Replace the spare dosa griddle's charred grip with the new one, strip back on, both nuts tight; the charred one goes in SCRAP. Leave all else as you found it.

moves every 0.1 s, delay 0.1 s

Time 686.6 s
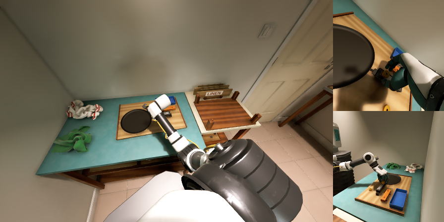C548 R486654386499600500495500600032t515524624i523570625m506570625r490539565l479539558e521628292 E462547

R499499498499562499500r500501501l500500501
R499498499499562499500
R499498499499563499500
R499498499499563498500
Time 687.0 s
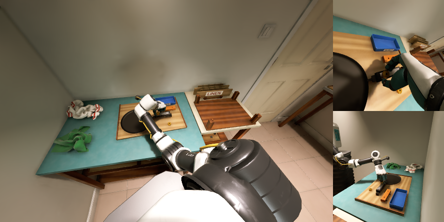C548 R486654386498600500569501573032t515524624i523570625m506570625r490540566l479539559e504620299 E462547

R499498498499561499500t500503500i500497500m500497500
R500498498500552499500t500504499i500500501m500499500
R501498498500540499500t500502500i500498500m500498500
R501498498500523499500t500504500m500499500
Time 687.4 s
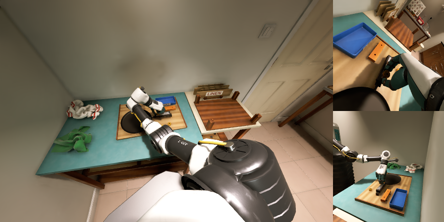C548 R486655386500600501600500507028t516526624i523569625m506569625r490540566l479539559e494604312 E462547

Rt500509498i500496499m500495499r500500498l500500498
Rt500502500i500499500m500499500r499500500l501500500
R500498498t500506498i500497499m500497499r500500498l500500498
Rt501511497i500495499m500497499r500500497l501500497
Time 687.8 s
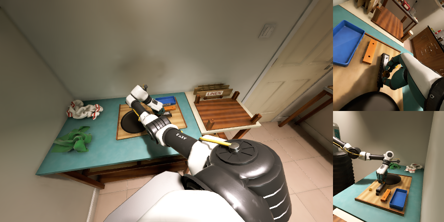C548 R486655385500600500600500492023t516528624i523567625m506566624r490540565l479539559e493601314 E462547

Rt501514496i499494499m499495498l501500497
Rt501514496i499495499m499495498r500500497l501501498
Rt501514496i499495499m500496499r500500497l500500498
Rl500500498
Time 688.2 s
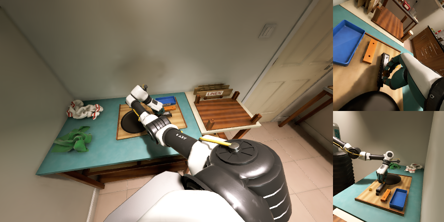C548 R486655385500600500600500493018t516530623i523564624m506563623r490540561l479540556e493601313 E462547

Rt501514496i500494499r500500497l500500498
Rt501515496m500496499r500501497l500501498
Rl500501498
Rl500501498
